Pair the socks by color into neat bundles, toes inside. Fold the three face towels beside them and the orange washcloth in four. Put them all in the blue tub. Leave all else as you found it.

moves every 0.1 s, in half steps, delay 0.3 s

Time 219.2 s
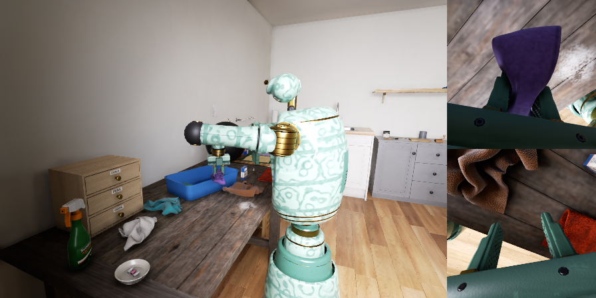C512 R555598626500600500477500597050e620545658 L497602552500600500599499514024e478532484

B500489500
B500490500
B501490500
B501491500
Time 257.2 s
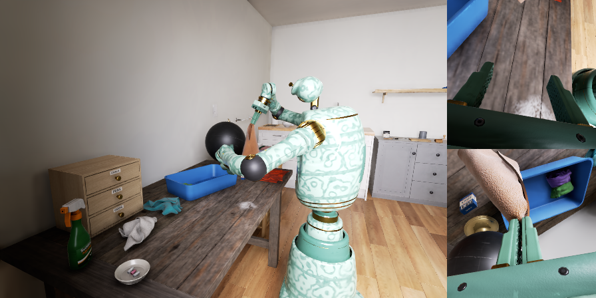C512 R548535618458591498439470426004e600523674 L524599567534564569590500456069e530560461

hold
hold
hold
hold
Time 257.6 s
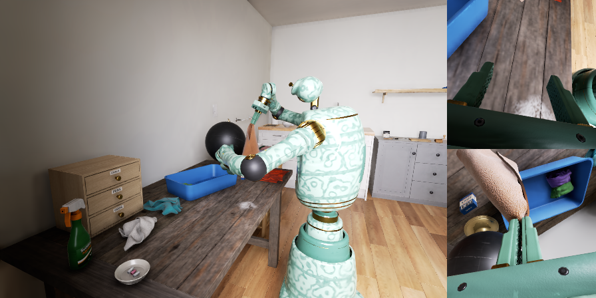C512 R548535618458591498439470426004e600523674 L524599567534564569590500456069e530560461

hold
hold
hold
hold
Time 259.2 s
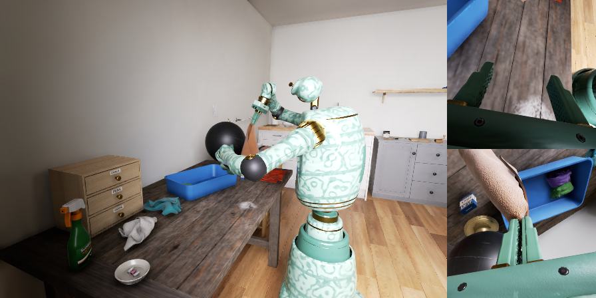C512 R548535618458591498439470426004e600523674 L524599567534564569590500456069e530560461

R494498441486518498500 L438498410491500504500
R494498441484518499500 L439498414491500504497
R495500447483518497500 L443500421491502504500
R494500450483520497500 L445500426491502504497
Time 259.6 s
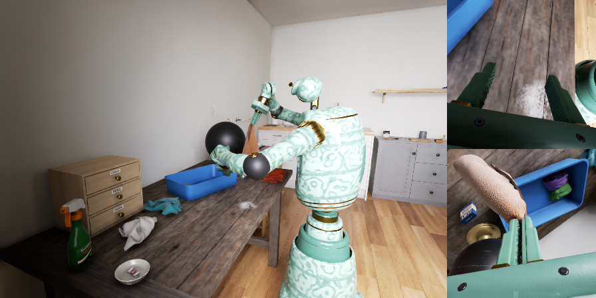C512 R547535610459591494432465435004e596520671 L515599554532568566590500456064e533557456

R493500448481520498500 L449500429491500504500
R493500448482518500500e474502473 L453500434491500504497
R494502450484518499500 L457500443489500505500
R493502452483520497500 L464500451489500505500
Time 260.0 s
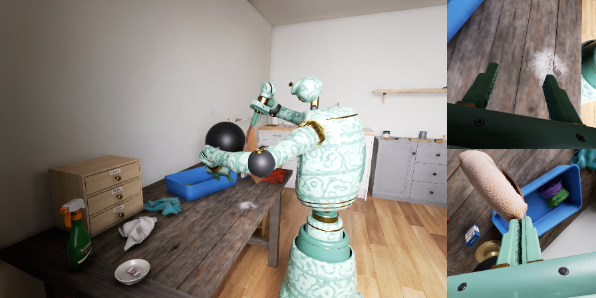C512 R546536598460591489423460451004e591517665 L502599538530573561590500456058e535553452

R493502452481520498500 L470500459491500504500
R492500455482518500500 L475500465492500506495
R492502455483518497500 L484500476492500506500
R492502455483518497500 L490500485491500504500
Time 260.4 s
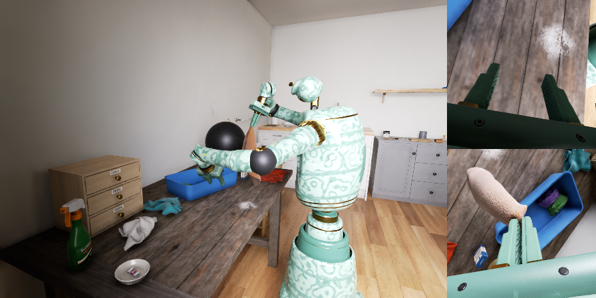C512 R544536587459590483416456468004e586517659 L494599526528578556590500456055e535551451

R490502456485516496500 L497500493
R490502456488514494500
R489504454490512494500 L500500500498500501500
R489506452488510494500e477510465
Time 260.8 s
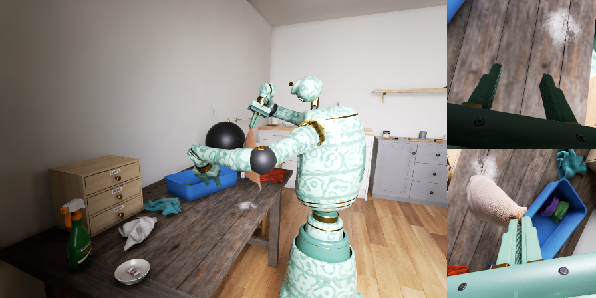C512 R541537578459589477412456484004e582516654 L491599522526581552590500456050e535550451

R488506455488510494500 L502498499
R487508458488510494500
R490508460488510494500
R495510465490512494500
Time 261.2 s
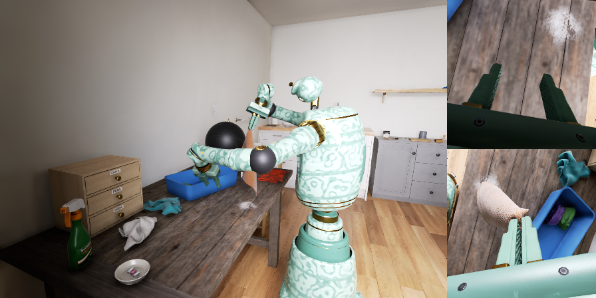C512 R538538568462589474409460495004e577517646 L491600522526582551590500456050e535550451

R497512475489512492500
R501514484490510494500
R506518493491504495500
R511524499492500497500
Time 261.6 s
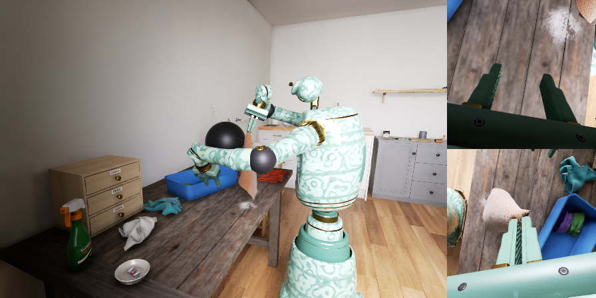C512 R536541560465589470407465506004e575518641 L491599522525582551590500456050e535550451

R513532505492500497500
R513540509494500496500
R515546513496498495500
R517548516496498495500
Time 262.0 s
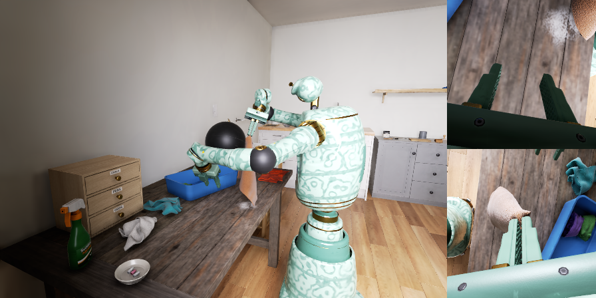C512 R538546559467588465406468510004e574524644 L491599522525582551590500456050e535550451

R519548517494498496500e509554524
R520548519495500498500
R521548521495500498500
R522548523496498500500
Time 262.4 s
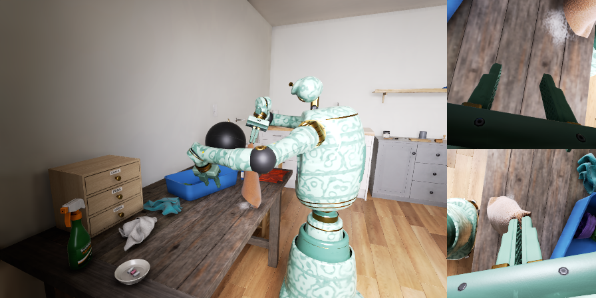C512 R541557563469587461405471510004e576534649 L491599522525582551590500456050e535550451

R524548528494498501500
R529548533494500501500
R532550536494500501500
R531550538496500500500e547562540
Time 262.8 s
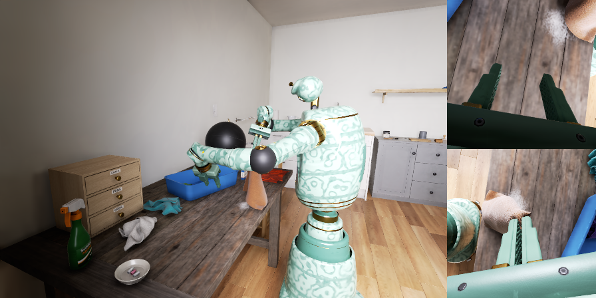C512 R546568568469585457405471510004e581545657 L491599522526582551590500456050e535550451

R532550540495500498500e555562541
R532550540493498499500
R532548540494498501500
R532548540494500501500
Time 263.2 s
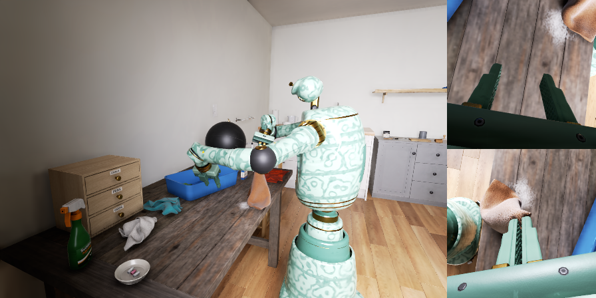C512 R552579576469583454405471512004e592559666 L491599522526582551590500456050e535550451

R530548541494500501500
R530546539
R530544539496500502500
R530544539494500501500
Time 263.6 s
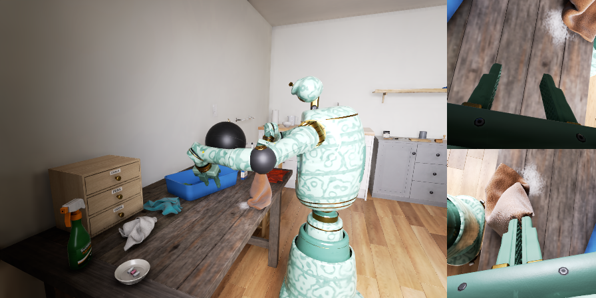C512 R559590585469580449405471512004e608569673 L491599522525582551590500456050e535550451

R530544541494500501500
R530544541495500503500
R529542542495500503500
R529540542494500501500
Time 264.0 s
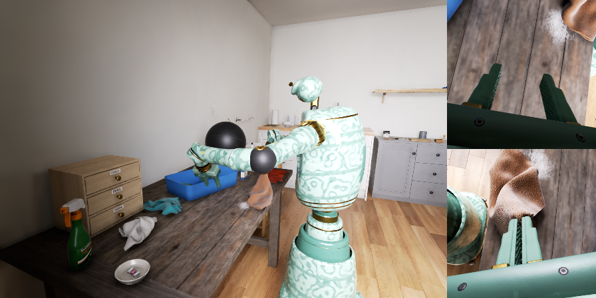C512 R565599594468578446405470513004e626574679 L491599522525582551590500456050e535550451

R529540542494500501500
R529540542495500503500
R530538541495500503500
R529536542496500500500
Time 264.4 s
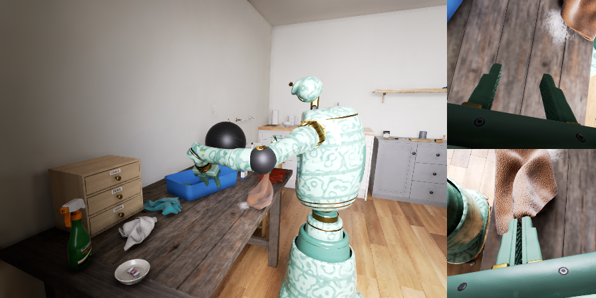C512 R571609603467575443406469514004e644572682 L491599522525582551590500456050e535550451

R528536540
R528534540496500500500
R528532540496500500500
R528532540496500500500
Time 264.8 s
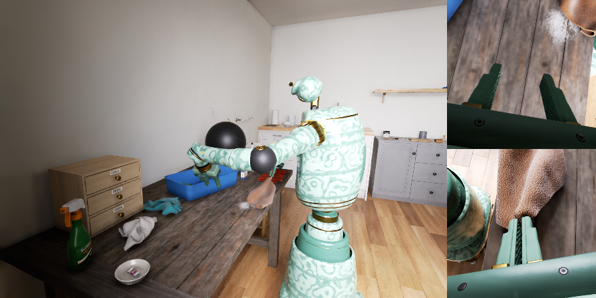C512 R578617613466573441406468514004e657567683 L491599522525582551590500456050e535550451

R528532540
R526530536497500499500
R516518524497500499500
hold
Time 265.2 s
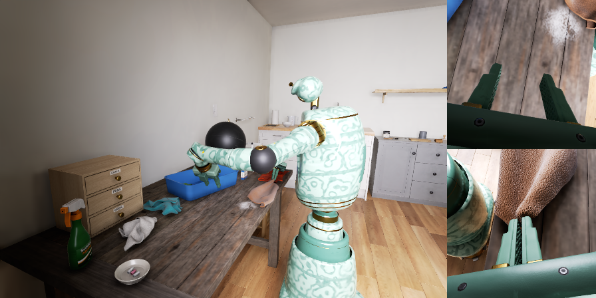C512 R583624621466571439406469515004e664561684 L491599522525582551590500456050e535550451

hold
hold
hold
hold
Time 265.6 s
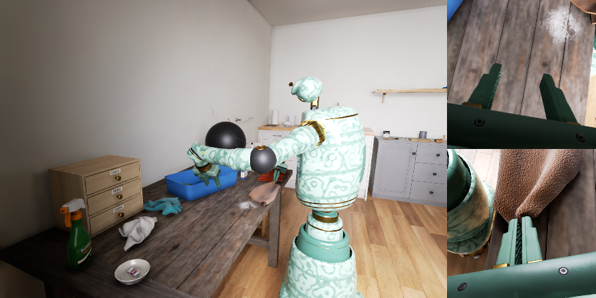C512 R585627624467571438406469515004e665560684 L491599522525582551590500456050e535550451

L519506526495504504500
L538512553491510509500e490500511
L545512563489512510500
L544512561489512510500
L544514561489512510500
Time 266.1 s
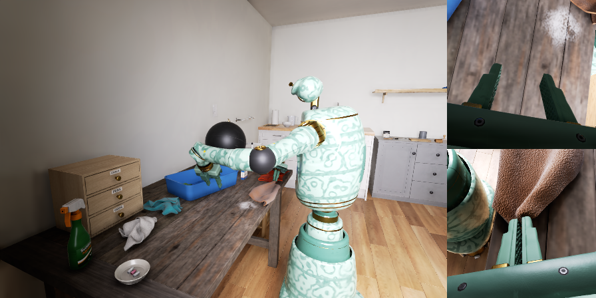C512 R585627624467571438406469515004e665560684 L495601528525584547588501452050e534551452

L544512561489512510500
L542512562489512510500
L542512560489512510500
L543512559489512510500
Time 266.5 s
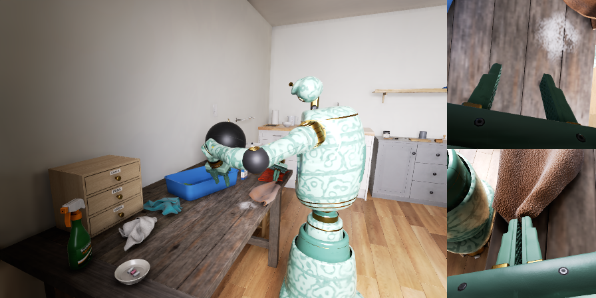C512 R585627624467571438406469515004e665560684 L505604542522590538583503444050e529553459

L544512561489514510500
L544512561492514511500
L542512562492512511500
L542512562489512510500
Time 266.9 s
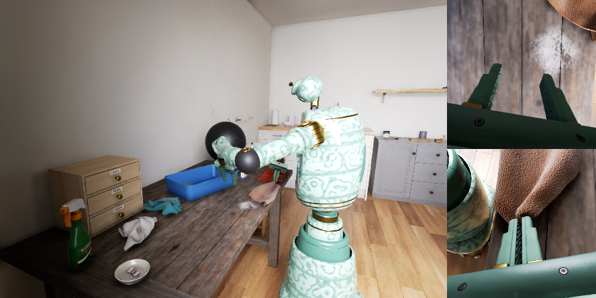C512 R585627624467571438406469515004e665560684 L514607555519594528577504436050e523556470

L542512562489512510500
L544512561489512510500
L543510559489512510500
L543510559489512510500
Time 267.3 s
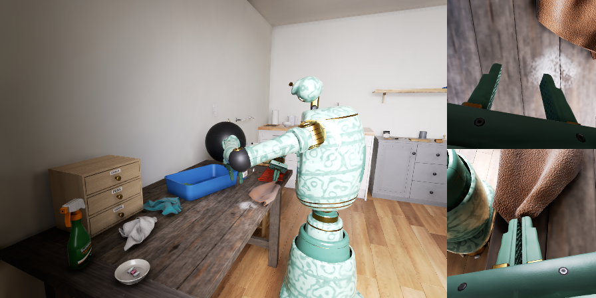C512 R585627624467571438406469515004e665560684 L523610569514597519570504429050e518558486

L542512562489512510500
L542512562489512510500
L544510561491512509500
L544510561492514511500
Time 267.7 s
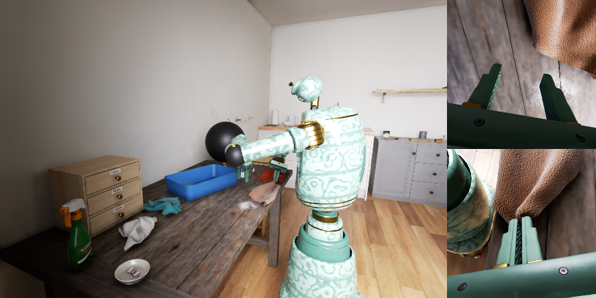C512 R585627624467571438406469515004e665560684 L533613582508599509563502422050e517558506

L540510556492512511500
L525506535494508505500
hold
hold
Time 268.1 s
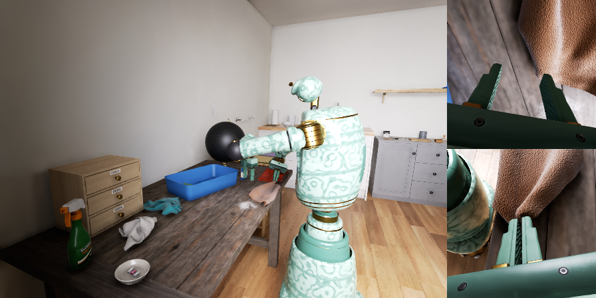C512 R585627624467571438406469515004e665560684 L541615595501600501555500417050e520557526

hold
hold
L510518498499486498500
L519536493496474495500
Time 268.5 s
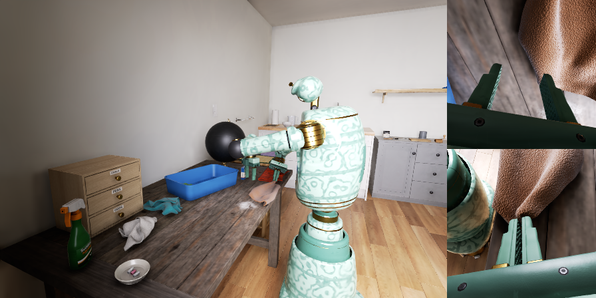C512 R585627624467571438406469515004e665560684 L542616597500600500554500416050e521556528

L523540492495470494500
L518538491495470494500
L513534494495470494500
L511532495495472494500
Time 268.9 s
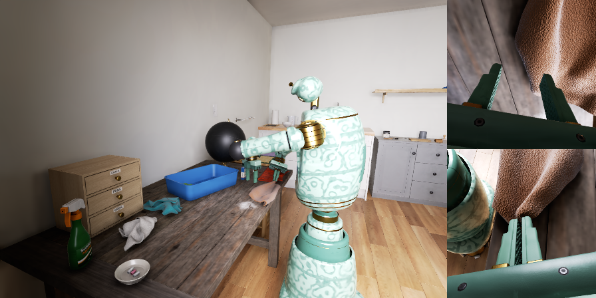C512 R585627624467571438406469515004e665560684 L546622596503600497566496425050e522559529

L505530497496482497500
L502528499
L502526499
L502524499
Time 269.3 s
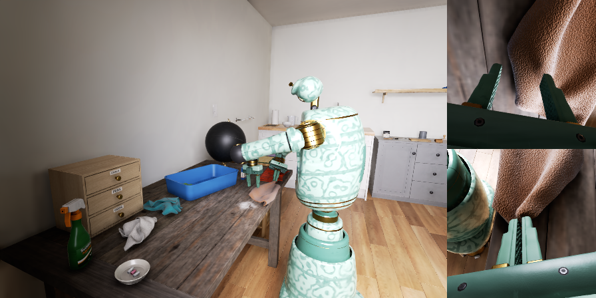C512 R585627624467571438406469515004e665560684 L548629595507600495579491440050e523563529

L500522500
L500518500
hold
hold
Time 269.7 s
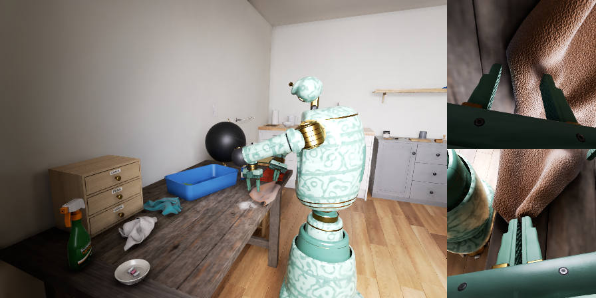C512 R585627624467571438406469515004e665560684 L548635595507600495579491440050e525567529

hold
L500502500
L500502500500498500496
hold
L500500500502500499497
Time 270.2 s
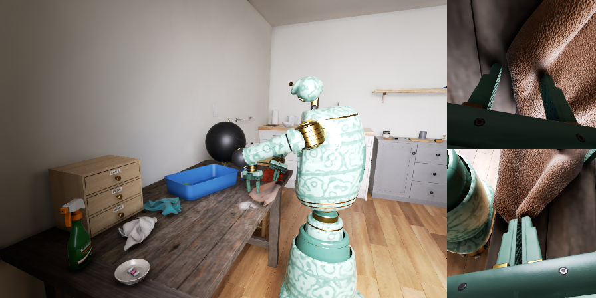C512 R585627624467571438406469515004e665560684 L548636595507600495579491439050e525568529

hold
L500500500501500502496
hold
L500500500500500500496
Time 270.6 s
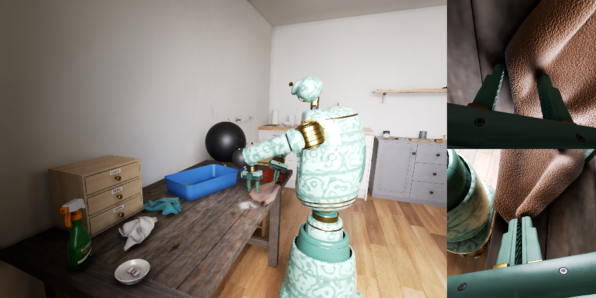C512 R585627624467571438406469515004e665560684 L548636595508600495579491440044e525568529

hold
hold
L500502500501500502496
hold
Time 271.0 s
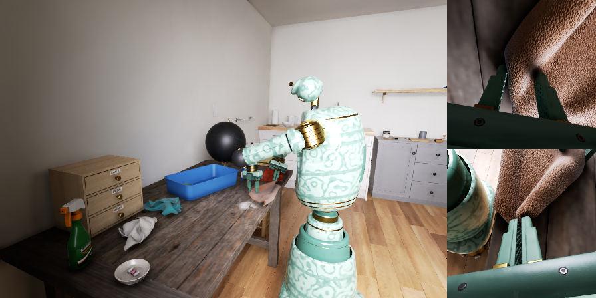C512 R585627624467571438406469515004e665560684 L548636595508600495579491440036e525568529

L502500499500500500496
hold
L500502500
L500502500500500500496
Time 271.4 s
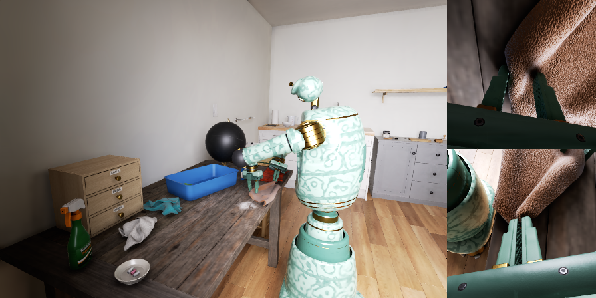C512 R585627624467571438406469515004e665560684 L548636595507600495579491440028e525568529

hold
L500502500501500502496
hold
L499500498500500500500
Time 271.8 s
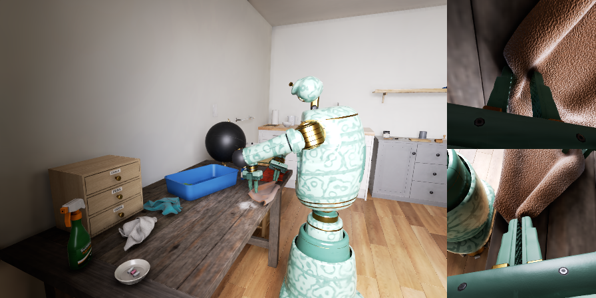C512 R585627624467571438406469515004e665560684 L548636595508600495579491440024e525568529

hold
L500502500500500500496
hold
L500502500500500500497
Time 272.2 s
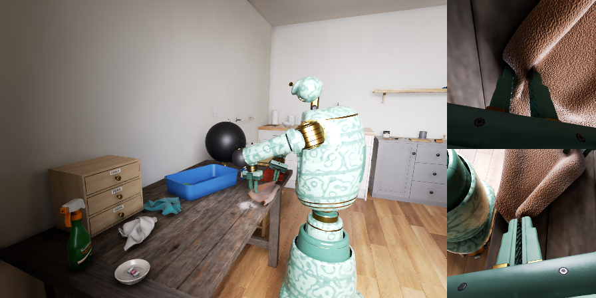C512 R585627624467571438406469515004e665560684 L548636595508600495579491440021e525567529

hold
hold
hold
L500502500501500502496
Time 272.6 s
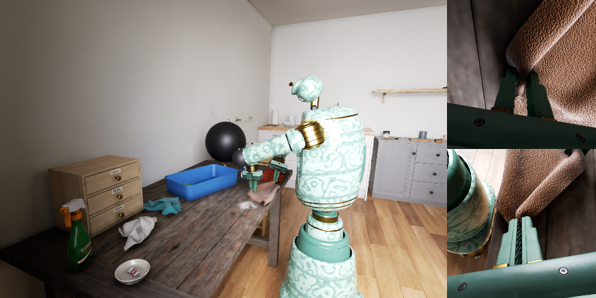C512 R585627624467571438406469515004e665560684 L548636595508600495579491440014e525568529

hold
L500502500500500500497
hold
hold
